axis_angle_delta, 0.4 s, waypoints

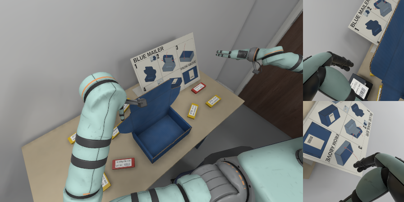R 606 -141 219, 83 -4 -55, 18 96 20, 81, tips 13 -10 103, 18 89 104, 3 90 105. L 349 441 295, 0 0 -100, -100 0 0, 81, tips 13 10 103, 18 -89 104, 3 -89 105. Base. Camera 53 400 695, 58 -13 -80, -23 -97 -1

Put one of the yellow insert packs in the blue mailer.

right position: -5.0 -6.1 -7.4; rotation: 0.30 0.83 -0.46 42.4; thumb: 0.0 0.0 0.0; index: 0.0 0.0 0.0; middle: 0.0 0.0 0.0
left position: 0.0 0.0 0.0; rotation: 0.96 -0.25 -0.15 0.1
